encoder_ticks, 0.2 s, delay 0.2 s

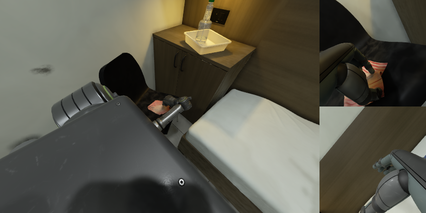R joints 2 51 93 145 -10 -10, 669 -519 760, 65 76 -1, 75 -65 13, 114, tips 18 -13 147, 25 124 148, 5 125 149, -15 125 145, -33 123 122. L joints 13 7 93 -45 -104 82, 540 449 463, 0 23 -97, 3 -97 -23, 23, tips 17 -28 148, 18 -86 150, 8 -52 88, -12 -48 78, -25 -47 70. Torso joints 481. Camera 102 54 1202, 40 46 -79, 76 -66 0
2068,2633,3103,3702,1935,1939,114,18,-13,147,25,124,148,5,125,149,-15,125,145,-33,123,122,2197,2122,3106,1535,867,2979,23,17,-28,148,18,-86,150,8,-52,88,-12,-48,78,-25,-47,70,481

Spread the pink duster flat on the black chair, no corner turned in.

2069,2633,3104,3697,1936,1944,114,18,-13,147,25,124,148,5,125,149,-15,125,145,-33,123,122,2185,2114,3114,1522,872,2971,24,19,-26,148,18,-86,150,7,-52,89,-12,-48,78,-26,-47,70,480
